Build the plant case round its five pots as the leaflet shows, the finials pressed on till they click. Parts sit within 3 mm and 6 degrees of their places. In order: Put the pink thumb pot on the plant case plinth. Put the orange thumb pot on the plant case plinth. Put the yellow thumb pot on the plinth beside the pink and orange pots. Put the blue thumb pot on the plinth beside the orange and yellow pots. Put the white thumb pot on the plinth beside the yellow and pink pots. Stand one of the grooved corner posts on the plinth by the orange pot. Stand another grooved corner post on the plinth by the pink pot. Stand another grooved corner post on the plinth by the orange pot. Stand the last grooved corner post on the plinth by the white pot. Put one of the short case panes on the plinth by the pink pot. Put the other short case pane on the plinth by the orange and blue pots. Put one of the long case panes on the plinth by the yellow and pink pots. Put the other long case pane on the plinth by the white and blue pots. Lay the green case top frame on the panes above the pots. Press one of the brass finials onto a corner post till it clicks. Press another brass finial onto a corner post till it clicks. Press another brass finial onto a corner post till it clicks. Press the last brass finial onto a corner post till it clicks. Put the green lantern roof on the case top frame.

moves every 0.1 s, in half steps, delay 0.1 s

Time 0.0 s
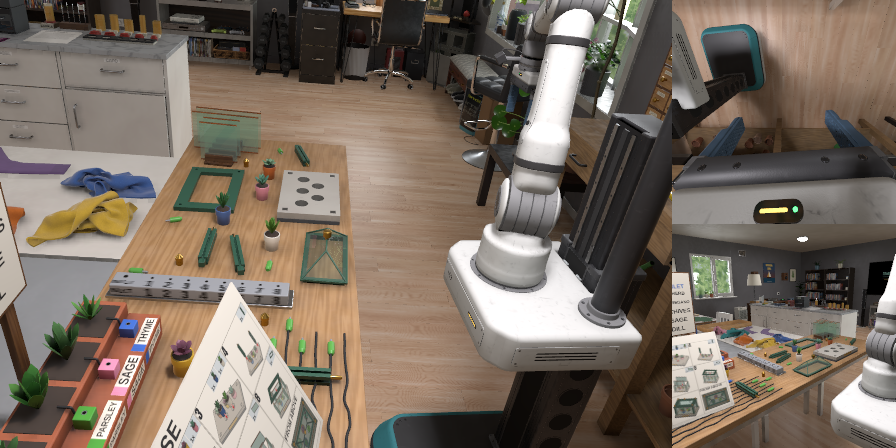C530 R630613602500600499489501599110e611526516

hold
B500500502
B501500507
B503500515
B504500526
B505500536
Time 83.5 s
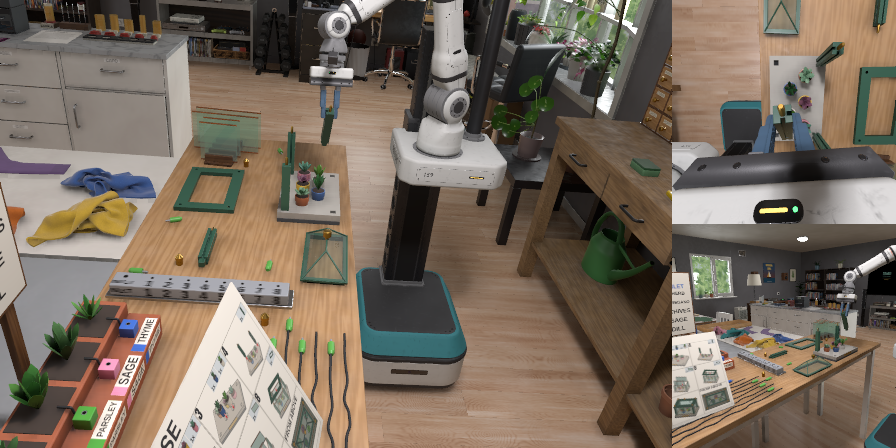C530 R505623598503596472401500490022e576527657

R527510387459508496500
R520536414459508496500
R512562446460506497500
R503584475469506499500
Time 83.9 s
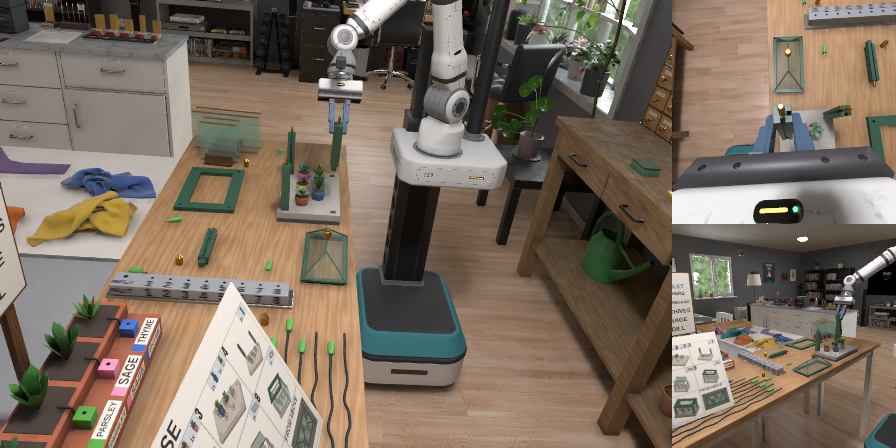C530 R511625575503584445400500495022e574528653

R498590491476506498500
R499580498484504499500
R500558503
R502532503
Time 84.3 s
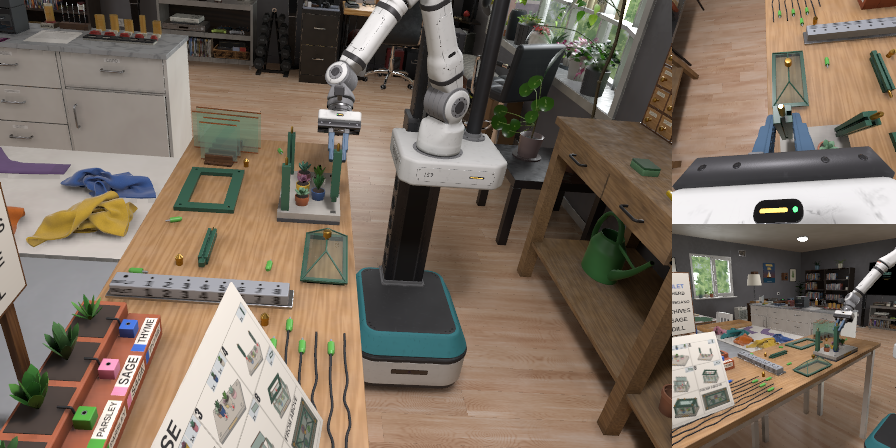C530 R511642571501571430400500498022e564532647

R501512502
hold
hold
hold
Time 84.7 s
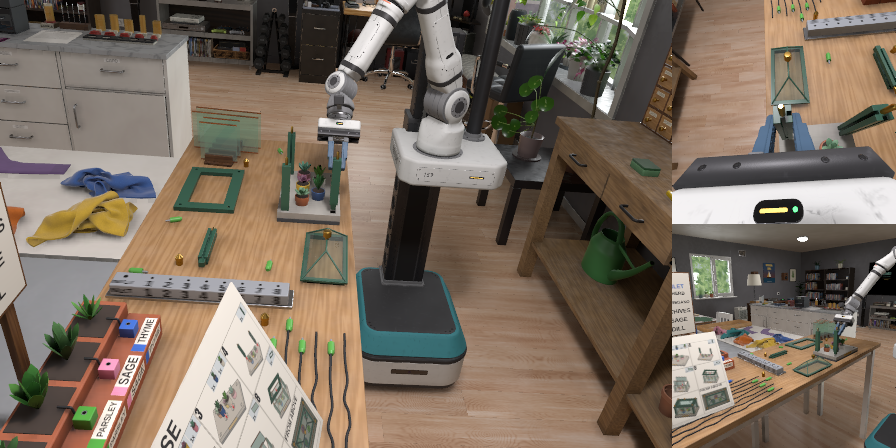C530 R512646571501571430400500498022e561533645

R500500500497500500500
R500502500
R500506500497500500500
R500508500
R500510500
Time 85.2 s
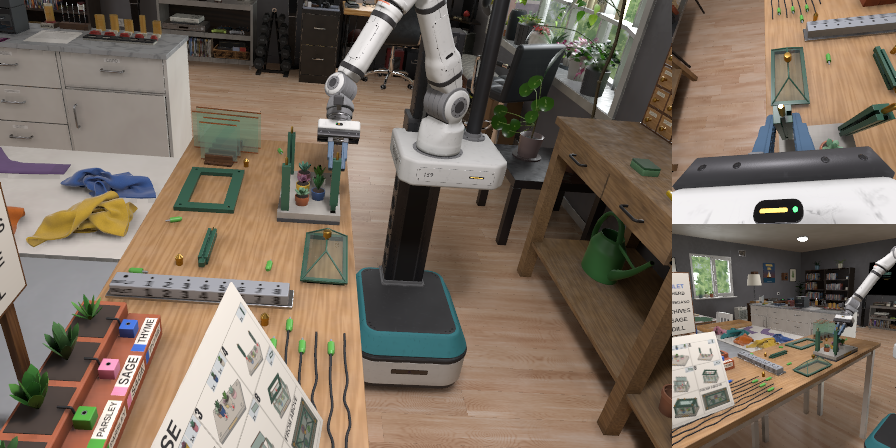C530 R511647571501570429400500499022e560534645

R500510500
R500510500
R500510500
R500510500
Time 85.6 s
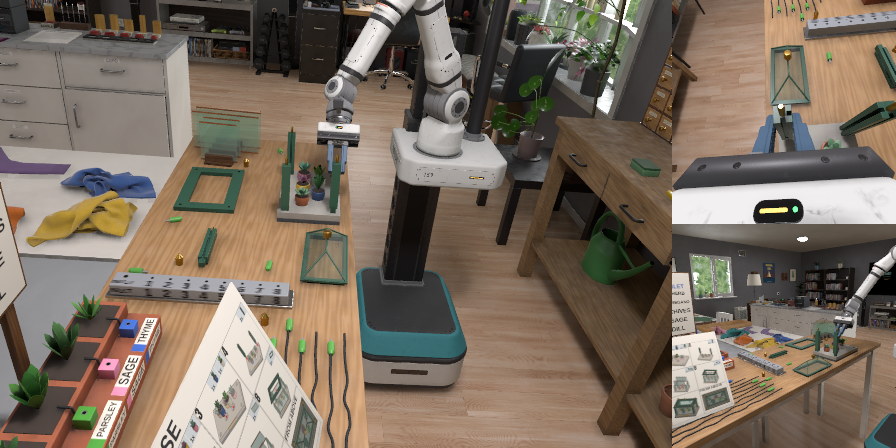C530 R511649571501570428400500498022e559535644

R501510502
R501508502
R500508500
R500510500
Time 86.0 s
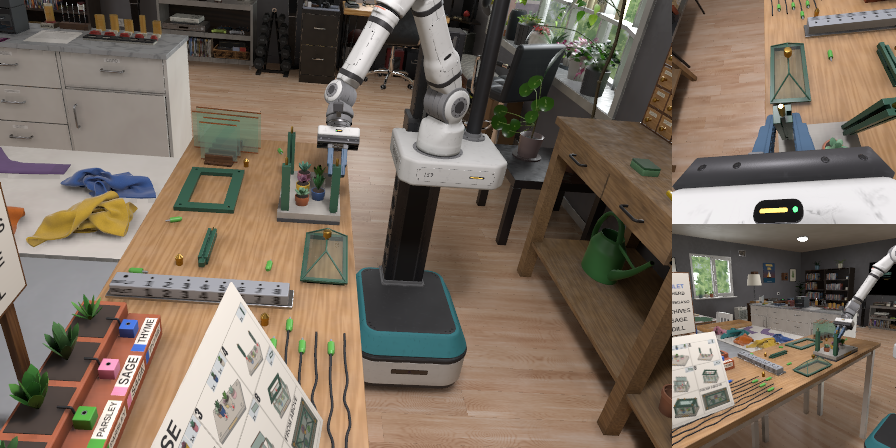C530 R512651571501570428400500498022e557535643

R500510500
hold
hold
hold
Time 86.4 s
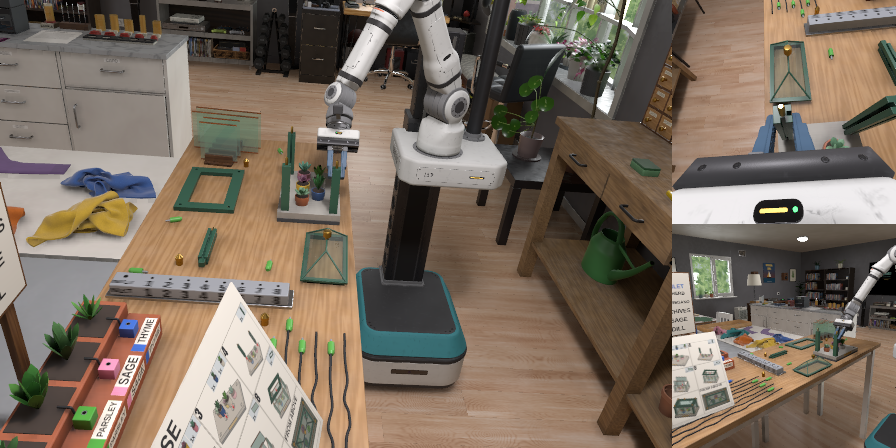C530 R512652571501569428400500498022e556536643

R500504500500500500511
hold
hold
hold
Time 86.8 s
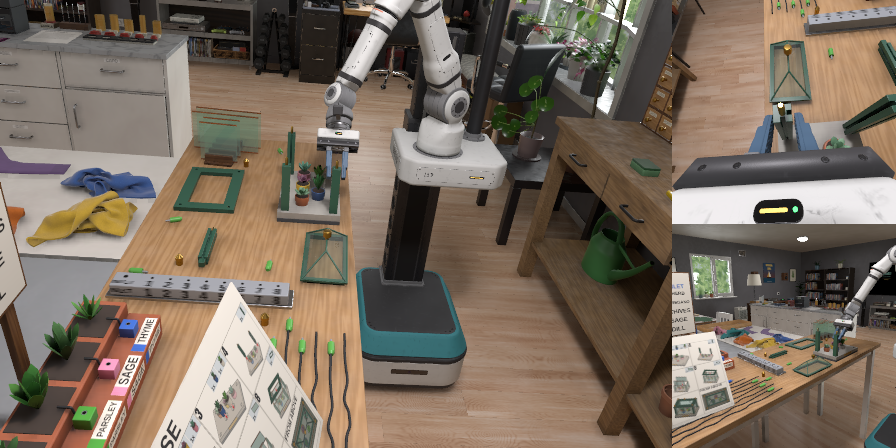C530 R511653571501569428400500499032e556536643

R500484500
R498460501
R500434500
R500412500
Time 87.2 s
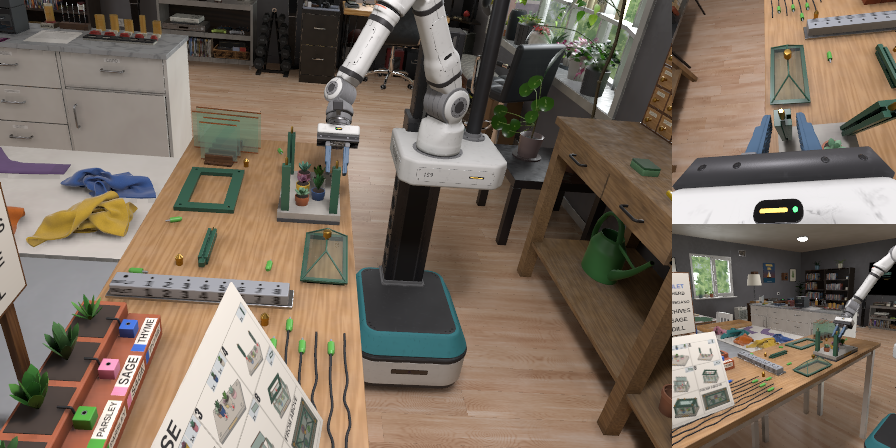C530 R511648571501570428400500498033e558535644

R500414500500500500504
R500434500
R489452496
R473462488
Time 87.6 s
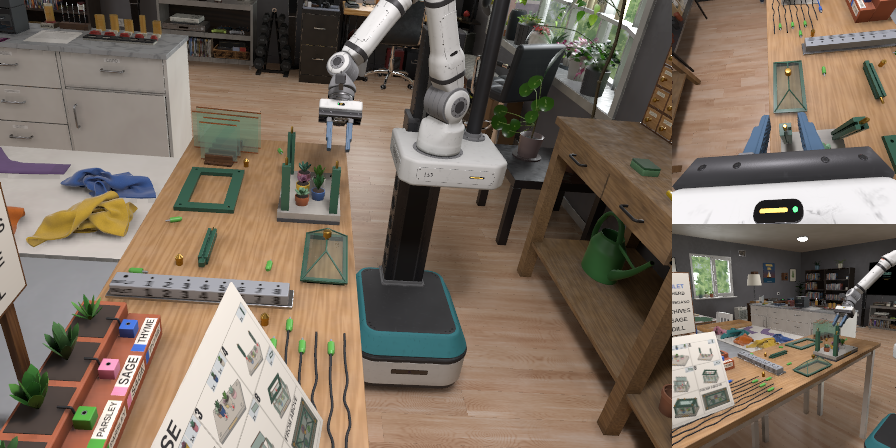C530 R511632571501570428400500498037e569530651

R443474475
R413488461
R391498452
R380502448
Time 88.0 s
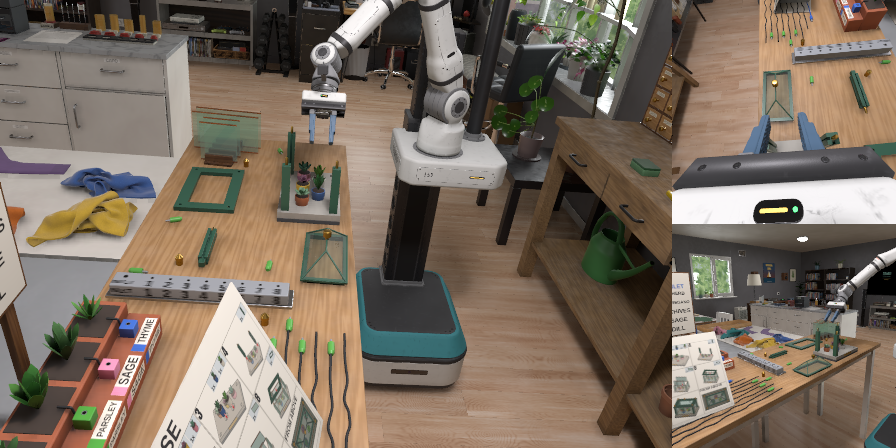C530 R497627565502570428400501498037e563532648

R380502448
R379506446
R380520448501500502500
R386538449
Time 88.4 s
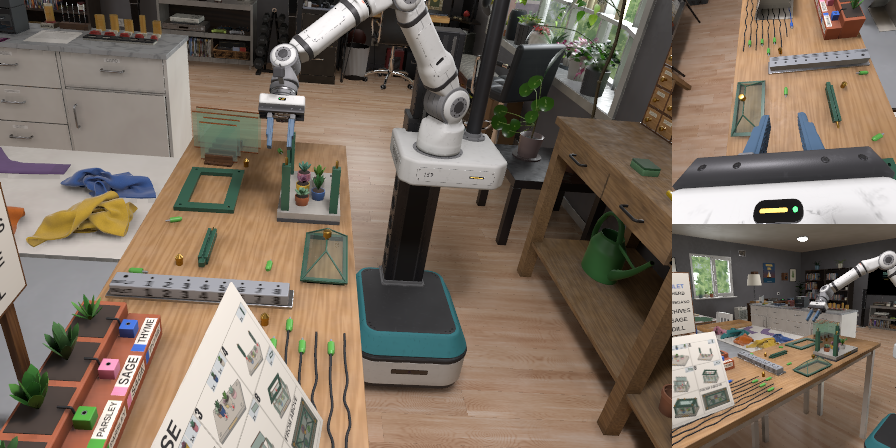C530 R472628554502570429400501498037e545543639

R394558453
R406578459
R415594464
R425604467
